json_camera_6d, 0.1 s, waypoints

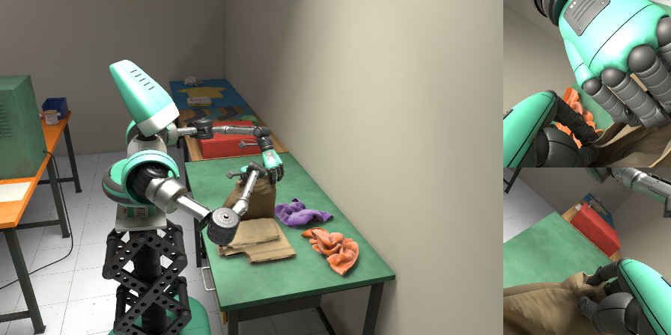R -26 82 1726, -3 72 69, -24 -67 70, 0, tips 20 57 119, 20 76 125, 4 47 126, -13 57 122, -28 59 109. L 92 61 1739, 18 86 47, -24 -42 87, 0, tips 15 -37 124, 22 -50 126, 8 -50 126, -13 -47 122, -27 -49 109. Base. Camera 1841, 1 -90 -43
{"right": {"position": [-0.026, 0.082, 1.726], "rotation": [-0.970, 0.149, -0.195, -0.243, -0.674, 0.698], "gripper": 0.000, "thumb": [0.020, 0.057, 0.119], "index": [0.020, 0.076, 0.125], "middle": [0.004, 0.047, 0.126], "ring": [-0.013, 0.057, 0.122], "little": [-0.028, 0.059, 0.109]}, "left": {"position": [0.092, 0.061, 1.739], "rotation": [-0.954, 0.270, -0.133, -0.242, -0.424, 0.873], "gripper": 0.000, "thumb": [0.015, -0.037, 0.124], "index": [0.022, -0.050, 0.126], "middle": [0.008, -0.050, 0.126], "ring": [-0.013, -0.047, 0.122], "little": [-0.027, -0.049, 0.109]}, "base": [0.000, 0.000, 0.000]}

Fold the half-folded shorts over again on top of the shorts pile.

{"right": {"position": [-0.014, 0.119, 1.686], "rotation": [-0.972, 0.114, -0.206, -0.221, -0.743, 0.632], "gripper": 0.000, "thumb": [0.017, 0.057, 0.119], "index": [0.021, 0.074, 0.125], "middle": [0.004, 0.042, 0.123], "ring": [-0.013, 0.058, 0.122], "little": [-0.028, 0.060, 0.109]}, "left": {"position": [0.105, 0.100, 1.697], "rotation": [-0.952, 0.277, -0.128, -0.241, -0.424, 0.873], "gripper": 0.000, "thumb": [0.020, -0.073, 0.106], "index": [0.018, -0.029, 0.115], "middle": [0.005, -0.039, 0.120], "ring": [-0.013, -0.048, 0.122], "little": [-0.027, -0.049, 0.109]}, "base": [0.000, 0.000, 0.000]}
